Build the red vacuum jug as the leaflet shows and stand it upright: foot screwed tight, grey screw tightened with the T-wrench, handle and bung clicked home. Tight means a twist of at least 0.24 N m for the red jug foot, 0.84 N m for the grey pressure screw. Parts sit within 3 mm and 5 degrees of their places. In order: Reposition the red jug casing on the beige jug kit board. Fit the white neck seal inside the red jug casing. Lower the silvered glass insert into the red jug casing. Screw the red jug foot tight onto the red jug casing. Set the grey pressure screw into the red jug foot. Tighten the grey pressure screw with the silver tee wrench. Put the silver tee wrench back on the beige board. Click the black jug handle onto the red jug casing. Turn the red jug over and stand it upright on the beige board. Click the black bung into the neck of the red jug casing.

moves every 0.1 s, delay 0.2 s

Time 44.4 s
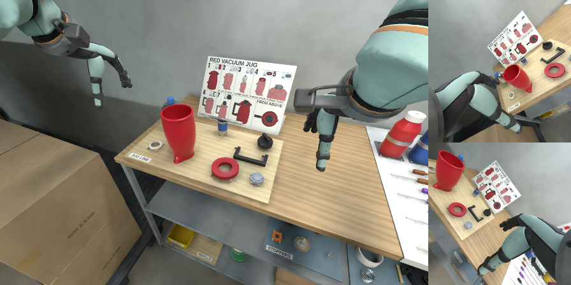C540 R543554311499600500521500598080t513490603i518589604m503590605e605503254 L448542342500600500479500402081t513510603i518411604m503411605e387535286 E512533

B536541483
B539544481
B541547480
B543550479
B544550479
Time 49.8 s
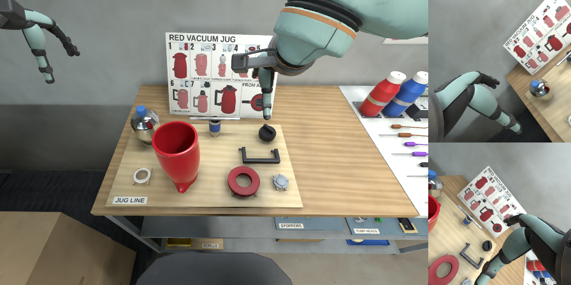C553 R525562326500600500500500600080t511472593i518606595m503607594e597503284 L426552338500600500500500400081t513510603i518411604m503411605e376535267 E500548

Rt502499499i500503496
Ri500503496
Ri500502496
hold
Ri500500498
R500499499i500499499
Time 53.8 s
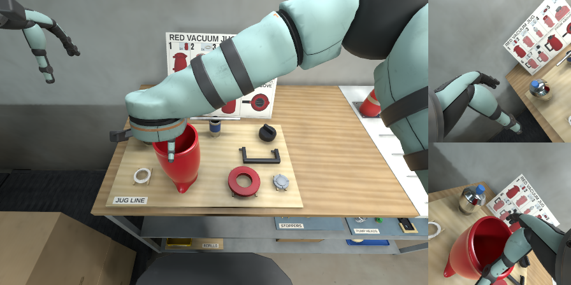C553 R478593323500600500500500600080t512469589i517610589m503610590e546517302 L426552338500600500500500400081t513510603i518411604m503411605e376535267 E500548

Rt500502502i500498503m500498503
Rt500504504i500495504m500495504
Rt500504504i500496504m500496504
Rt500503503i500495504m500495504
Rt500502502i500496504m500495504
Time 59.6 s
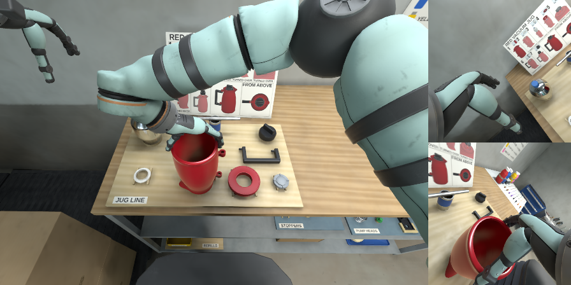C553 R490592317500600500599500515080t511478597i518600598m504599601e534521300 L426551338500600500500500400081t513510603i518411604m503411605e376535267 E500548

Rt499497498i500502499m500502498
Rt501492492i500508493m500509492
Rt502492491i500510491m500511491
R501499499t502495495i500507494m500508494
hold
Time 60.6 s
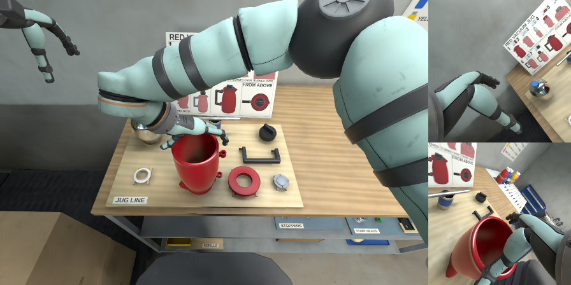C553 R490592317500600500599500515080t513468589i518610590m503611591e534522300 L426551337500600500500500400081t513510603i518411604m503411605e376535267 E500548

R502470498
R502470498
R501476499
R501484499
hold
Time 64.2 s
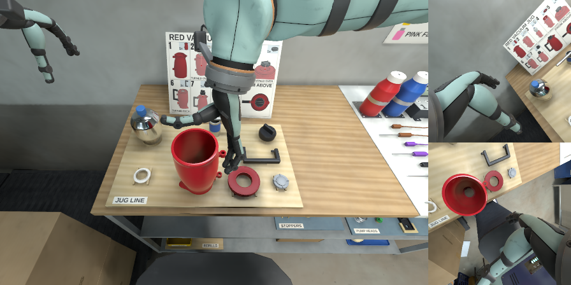C553 R492562292423551461560578483080t513468589i518610589m503611591e582512298 L426551338500600500500500400081t513510603i518411604m503411605e376535267 E500548

R492442520461536528500e534528493
R503444534458537526500e534528490
R515451546455538523500e534525486
R525462554453539520500e531526485
R534473559452539517500e528522483 Le500501501
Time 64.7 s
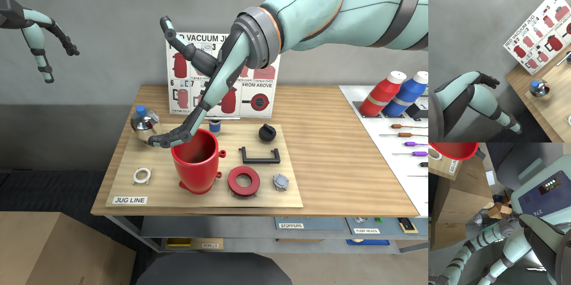C553 R484531300401488510485554417080t513468589i518610589m503611591e600524294 L426551337500600500500500400081t513510603i518411604m503411605e376535267 E500548

R541486558451538514500e525518483
R546499553451536512500e521516483 Le501500502
R549511545452534510500e519513484
R550522533453531507500e517513484
R549529519455528504500e514510485
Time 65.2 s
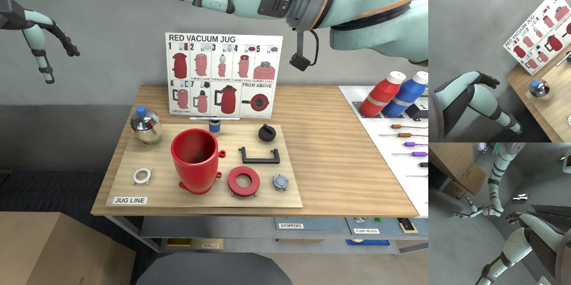C553 R503521334439509579424467445080t513468589i518610589m503611591e615533284 L426552338500600500500500400081t513510603i518411604m503411605e376535267 E500548

R546534505457525501500e513508485
R542536493459522500500e512505485
R538534484462518498500e511502486
R534531477465515496500e509501485
R530527473469513495500e507501488
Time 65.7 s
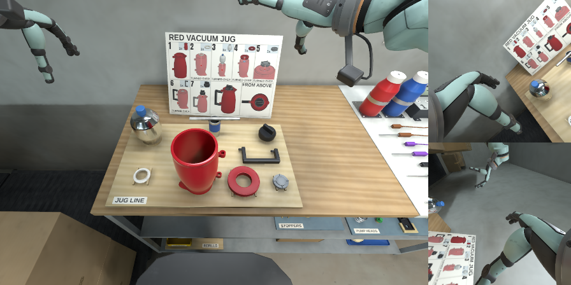C553 R530540342477572565419449527080t513468589i518610589m503611591e623537275 L426551338500600500500500400081t513510603i518411604m503411605e375535267 E500548

R526522471472510495500e506502490
R522517472476508495500e505501491
R518512474480506494500e504498493
R515509477484504495500e502499495
R512505482488503496500e502500496
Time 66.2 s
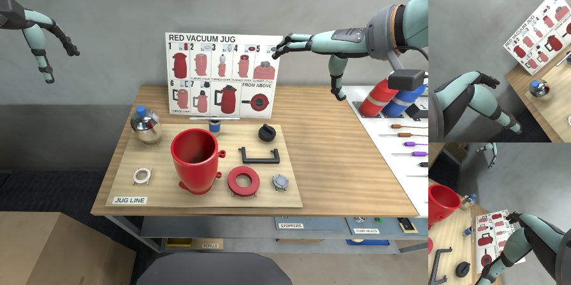C553 R546555327493598520427481565080t513468589i518610589m503611591e627538267 L426551338500600500500500400081t513510603i518411604m503411605e375535267 E500548

R508504487491502497500e501500498
R505501492495501498500
hold
hold
hold
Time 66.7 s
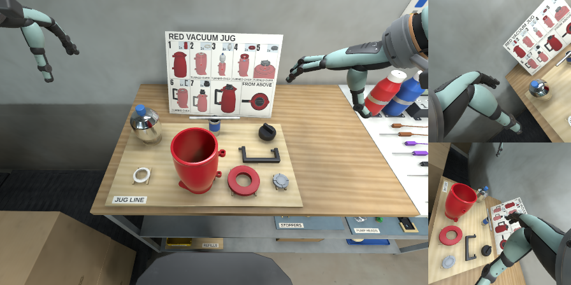C553 R552558318500600500430500571080t513468589i518610589m503611591e628536264 L426551337500600500500500400081t513510603i518411604m503411605e376535267 E500548

hold
hold
R499499498
hold
hold
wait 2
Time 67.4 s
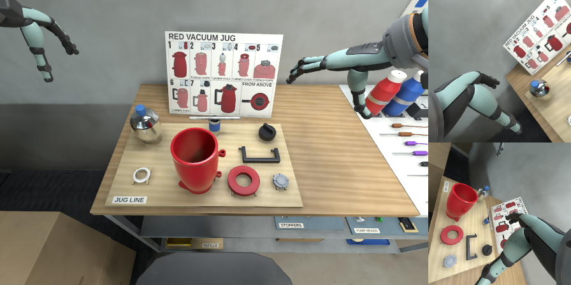C553 R552558317500600500430500571080t513468589i518610589m503611591e628536264 L426551337500600500500500400081t513510603i518411604m503411605e376535267 E500548

Li499500500m500510501
Li497500500m500537490
Li496500500m501549469
Li496500500m502536462
Lm501516472
Lm501504488
Lm500502494
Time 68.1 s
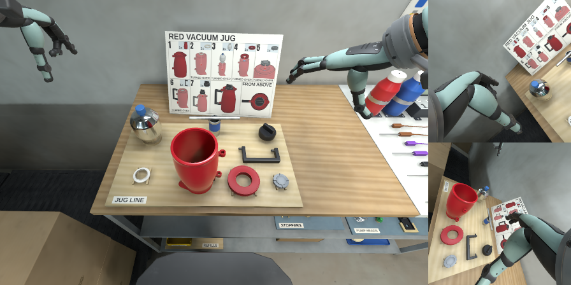C553 R552558317500600500430500571080t513468589i518610589m503611591e628536264 L426551337500600500500500400063t513510603i514411604m504460578e376535267 E500548

Lm500500496
L501504498t500496501i500505501
L504514495
L507525492t500495501i500505500
L509535490t500494500i500501499
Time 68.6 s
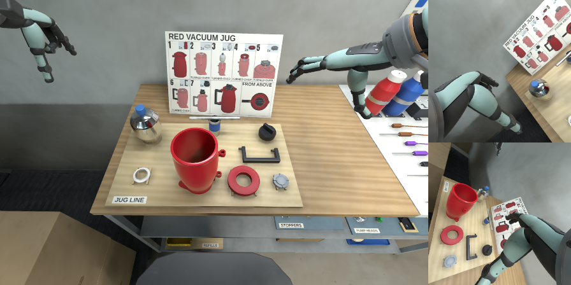C553 R552558317500600500430500571080t513468589i518610589m503611591e628536264 L426552337500600500500500400058t513510604i513414605m505463563e375535266 E500548

L511542489t500495500i500499499
L513546488i500497498
L513547488i500497498
L512547488i500497498
L512548488t500496501i500495499
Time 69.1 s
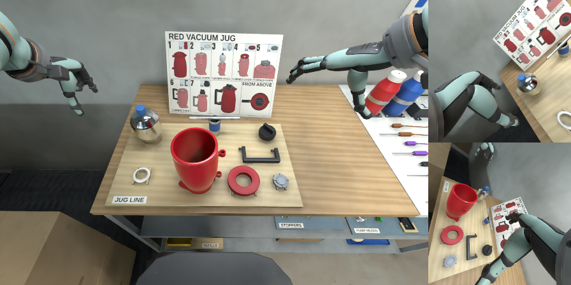C553 R552558317500600500430500571080t513468589i518610589m503611591e628536264 L431573333500600500500500400046t513501604i513423607m505463563e373542264 E500548

L513548487t500481500i500511501m500500498
L513547487t500501500i500497498m500500499
L513546488t500506499i500496498e505537501
L512545488i500493498m500500501
L511543488
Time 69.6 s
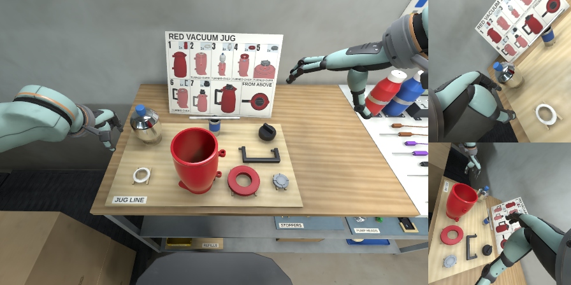C553 R552558317500600500430500571080t513468589i518610589m503611591e628536264 L438600326500600500500500400034t513492605i513427607m505463562e374556265 E500548

L510537490
L507527493
L504517495
L502506497500501500500
hold
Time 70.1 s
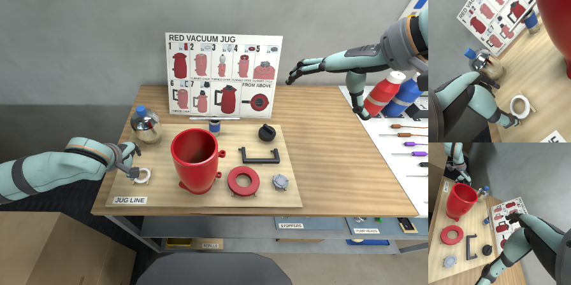C553 R552559318500600500430500571080t513468589i518610589m503611591e628537264 L444624321500600500500500400047t513501604i513420605m505463562e378575263 E500548

L500498499
hold
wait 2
L500497499
hold
hold
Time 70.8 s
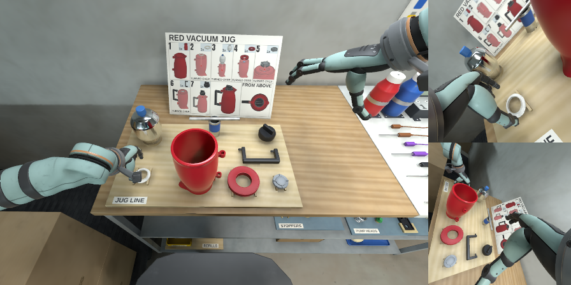C553 R552559318500600500430500571080t513468589i518610589m503611591e628537264 L444625321500600500499500400047t513501604i513420605m505463562e377575263 E500548

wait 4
L499508499
L498516499501500500500
L498517499
L499516498
L500515498
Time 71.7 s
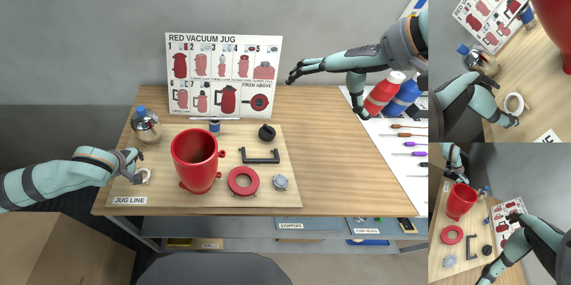C553 R552559318500600500430500571080t513468589i518610589m503611591e628537264 L444628321500600500499500400047t513501604i513420605m505463562e378577262 E500548

L500513499
L500506499
hold
hold
Lt500496500i500502500
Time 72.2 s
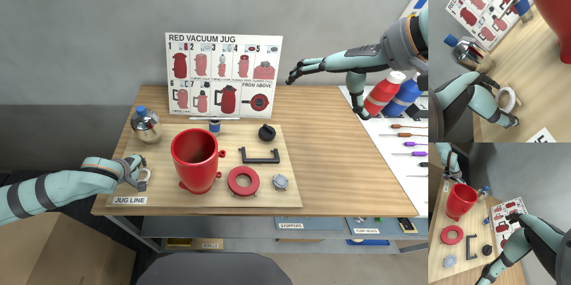C553 R552559318500600500430500571080t513468589i518610589m503611591e628537265 L444636321500600500499500400047t513501604i513420605m505463562e379582260 E500548

Lt500490500i500508500
Lt500487500i500511500
Lt500495500i500510500
Lt500497500i500504500
Li500501500m500500499
Lt500497500m500500497
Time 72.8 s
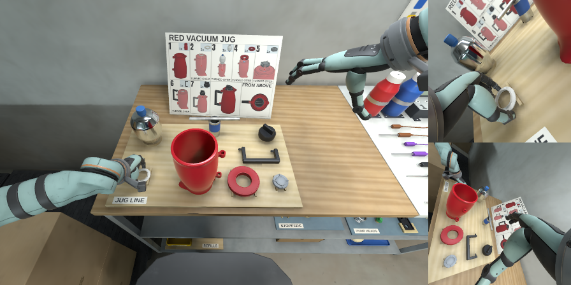C553 R552559318500600500430500571080t513468589i518610589m503611591e628537265 L444636321500600500499500400033t513492604i513430606m505463562e379582260 E500548

Lt500495500i500503500
Li500504500m500500497
Li500505500
Lt500496500i500505500m500500498
L500497499t500496500
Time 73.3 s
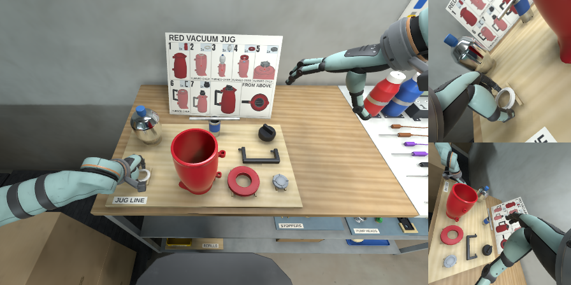C553 R552559318500600500430500571080t513468589i518610589m503611591e628537265 L444636321500600500499500400029t513489604i513432606m505463559e379582260 E500548

L500489499t500496500i500504500
L501479499
L503471499500501500500t500497500m500500501
L505466499499502501500
L509458499499504501500t499497500i500502500m500500502
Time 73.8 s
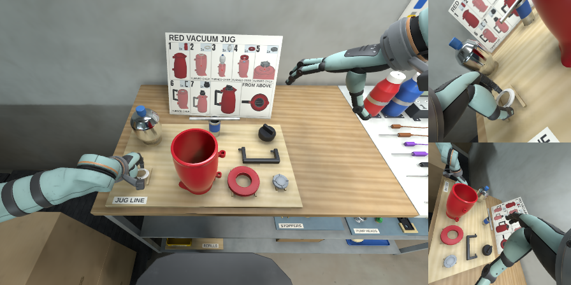C553 R552559318500600500430500571080t513468589i518610589m503611591e628537265 L444631321500600501499501400023t513485605i513437606m505463557e378579261 E500548

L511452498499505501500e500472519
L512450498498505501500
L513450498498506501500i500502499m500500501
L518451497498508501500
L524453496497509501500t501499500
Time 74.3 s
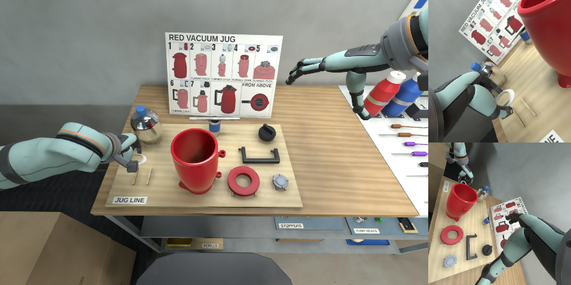C553 R552559318500600500430500571080t513468589i518610589m503611591e628536264 L449608320498600499492499400020t512483605i513437606m505463559e378566269 E500548

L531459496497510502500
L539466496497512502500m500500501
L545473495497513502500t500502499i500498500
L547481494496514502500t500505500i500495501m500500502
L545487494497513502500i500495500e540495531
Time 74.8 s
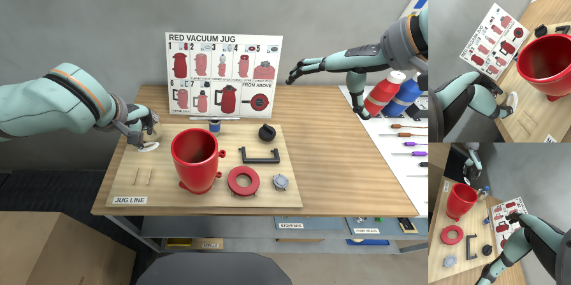C553 R552559318500600500430500571080t513468589i518610589m503611591e628536265 L466584318494600495471493404019t513483605i513439605m505463560e391551290 E500548

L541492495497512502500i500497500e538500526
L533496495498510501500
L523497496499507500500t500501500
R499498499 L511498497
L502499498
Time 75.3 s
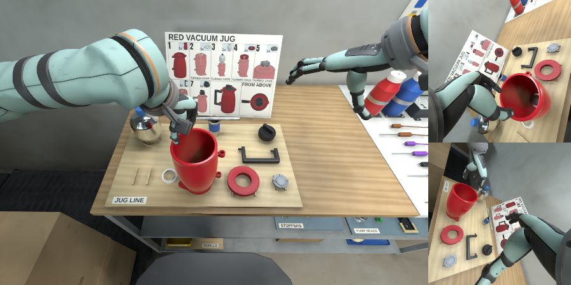C553 R552559317500600500430500571080t513468589i518610589m503611591e628536264 L486579316488599491453486413026t513487605i513434605m505463562e407548301 E500548

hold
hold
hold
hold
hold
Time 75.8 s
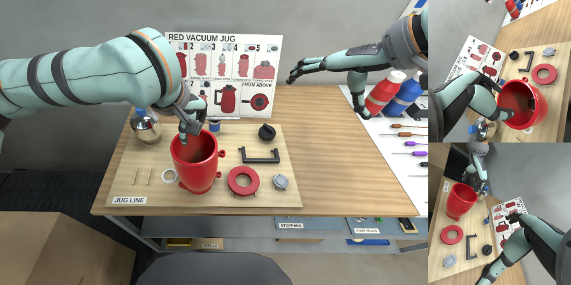C553 R552559318500600500430500571080t513468589i518610589m503611591e628536264 L490579315488599491450486414027t513488605i513433605m505463562e410548302 E500548

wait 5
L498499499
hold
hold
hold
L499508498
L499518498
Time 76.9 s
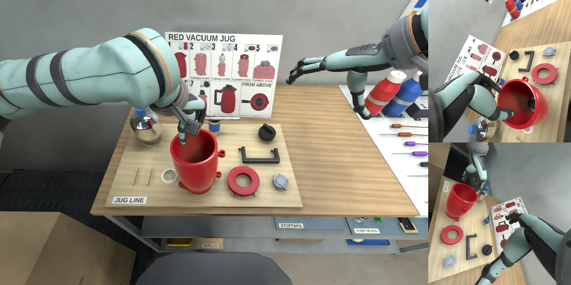C553 R552559318500600500430500571080t513468589i518610589m503611591e628536264 L489579315488599491450486414027t513488605i513433605m505463562e410548302 E500548

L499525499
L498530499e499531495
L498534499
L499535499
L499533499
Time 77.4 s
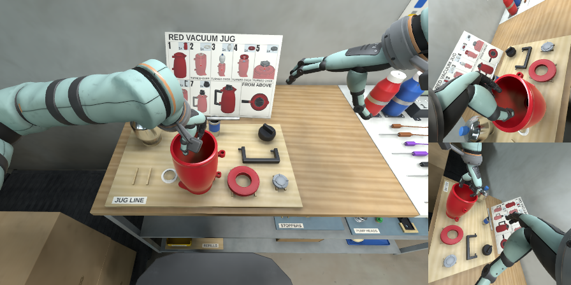C553 R552559318500600500430500571080t513468589i518610589m503611591e628536264 L489590315488599491451486414027t513488605i513433605m505463562e409558301 E500548

L500529499
L500522499
L499516499
L499513499
L499511498
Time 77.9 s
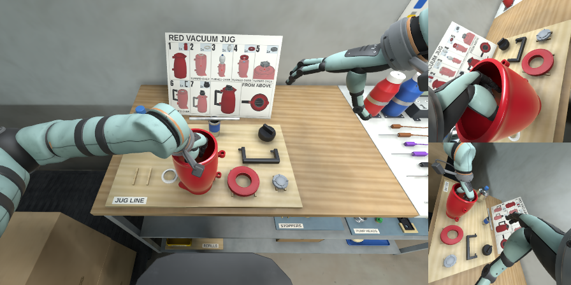C553 R552559318500600500430500571080t513468589i518610589m503611591e628536264 L489608316488599491451486414027t513488605i513433605m505463562e409572297 E500548

L499506498e500510496
hold
hold
hold
Lt500506500i500495500
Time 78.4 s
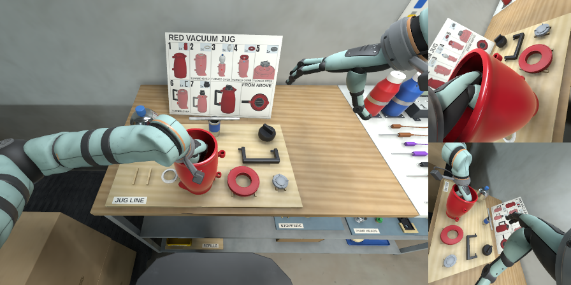C553 R552559318500600500430500571080t513468589i518610589m503611591e628536264 L489613315488599491451486414027t513488605i513433605m505463562e409577295 E500548

Lt500507500i500493500
hold
hold
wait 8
L500493499i500501500
L500484499t500496500i500505500m500500499
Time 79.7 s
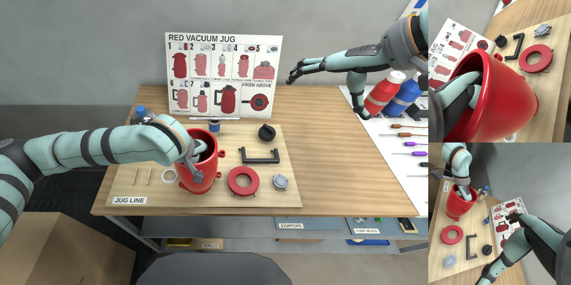C553 R552559318500600500430500571080t513468589i518610589m503611591e628536264 L489613315488599491451486414037t513495605i513427605m505463562e409577295 E500548

L499474499t500498500i500502500m500500501
L499467499i500502500m500500501
L499463499t500496500i500504500m500500499
L499461499t500501500i500501500m500500499
L500461499t500497500i500504500m500500499
